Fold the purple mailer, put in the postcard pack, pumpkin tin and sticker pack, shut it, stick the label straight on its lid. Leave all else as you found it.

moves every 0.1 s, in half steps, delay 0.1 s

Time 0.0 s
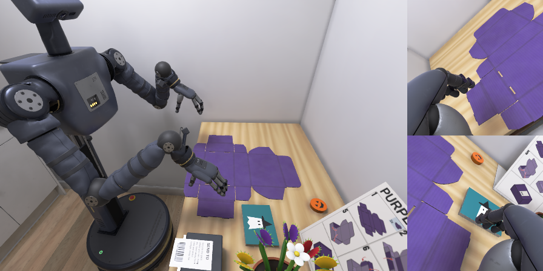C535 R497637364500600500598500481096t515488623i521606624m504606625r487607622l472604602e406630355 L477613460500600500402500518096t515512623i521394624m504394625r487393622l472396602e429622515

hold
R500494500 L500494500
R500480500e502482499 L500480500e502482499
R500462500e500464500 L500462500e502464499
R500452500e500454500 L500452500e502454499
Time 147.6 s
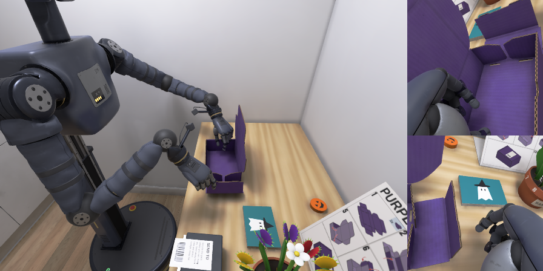C535 R493639371507596526581510442052t515501624i515593626m507544574r490540566l479539560e406625336 L515647432499599488449510586018t515476624i516431625m507457574r490460566l478461559e445594512

R500580520510526507500e492502506 L503532488502536495500
R499580512507518506500e489502500 L502552490503526497500
R498570505e489500494 L500570496501516497500
R500542500e494500492 L499562498
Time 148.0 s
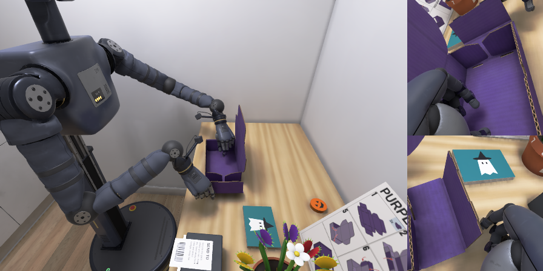C535 R493656374507595531569518430052t515501624i515593626m507544574r490540566l479539560e405625337 L516656430499599490470509595018t515476624i516431625m507457574r490460566l478461559e449596505

R500514500e497500497 L500538500
L500526500
L496528502
L496530502
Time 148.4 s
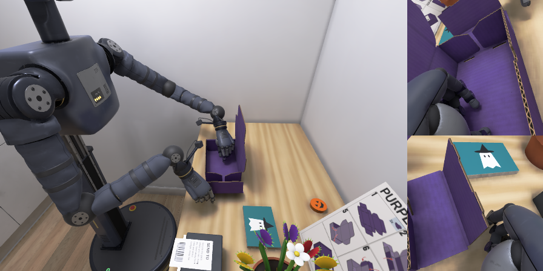C535 R493659374507595531569518430052t515501624i515593626m507544574r490540566l479539560e404625336 L516662430500599489471510595017t516476624i516431625m507457574r490460566l478461559e449599501

hold
Lt498501501
hold
Lt497501501
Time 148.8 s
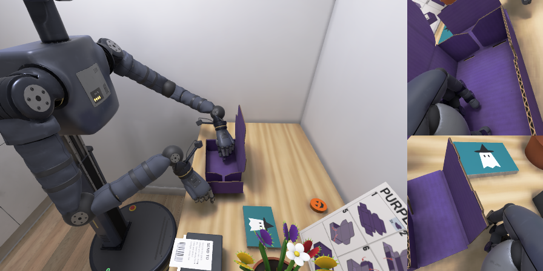C535 R493659374507595531569518430052t515501624i515593626m507544574r490540566l479539560e404625336 L517662430500600490471509595017t517475624i516431625m507457574r490460566l478461559e449599501

hold
R504500498 Lt496502501
hold
R504500498
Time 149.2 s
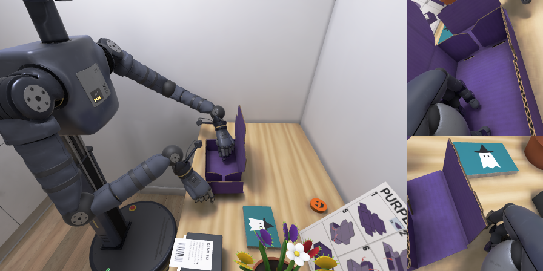C535 R493659374507595531569518430052t515501624i515593626m507544574r490540566l479539560e404625336 L516662430500600491471509595017t516475624i516431625m507457574r490460566l478461559e449599501

Lt496502502
hold
hold
L496530502498502501500t495502501e489516490
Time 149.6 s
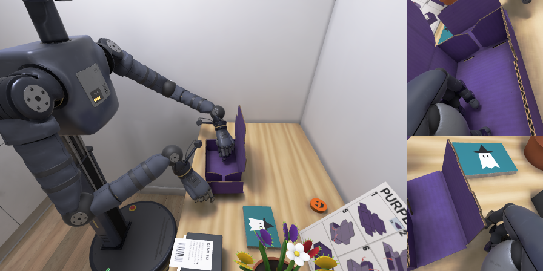C535 R493659374507595531569518430052t515501624i515593626m507544574r490540566l479539560e404625336 L516662430500600491471509595017t516476625i516431625m507457574r490460566l478461559e449599501

Le478532479
L498530501t495503500e469546470
Le465550465
Le464548459
